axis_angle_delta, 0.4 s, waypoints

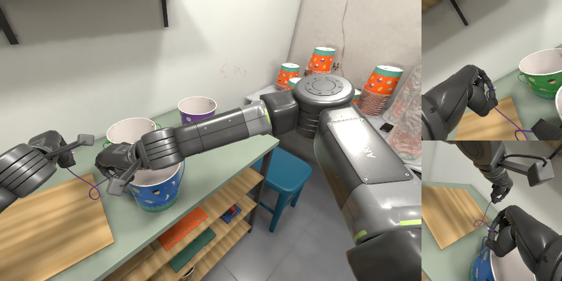R 506 49 173, 23 24 -94, 71 63 33, 0, tips 18 36 105, 19 56 107, 6 45 63, -10 42 57, -22 41 51. L 619 150 197, 47 -10 -88, -87 -24 -44, 0, tips 18 -36 105, 19 -56 107, 6 -44 63, -10 -41 57, -22 -41 51. Base. Camera 90 -34 569, 73 -33 -61, -40 -92 1

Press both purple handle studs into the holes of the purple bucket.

right position: 4.3 -9.8 6.4; rotation: 0.42 -0.58 -0.70 28.1; gripper: 0.1; thumb: 0.2 1.5 -0.9; index: 0.3 -1.5 -0.9; middle: 0.0 0.0 0.0; ring: 0.0 0.1 -0.1; little: 0.1 0.0 0.1
left position: -3.5 -2.8 7.6; rotation: 0.14 -0.86 -0.49 26.0; gripper: 0.1; thumb: 0.2 -1.4 -0.8; index: 0.3 1.5 -1.0; middle: 0.0 0.0 0.0; ring: 0.0 -0.1 -0.1; little: 0.0 -0.1 -0.1
base: 0.0 0.0 0.0
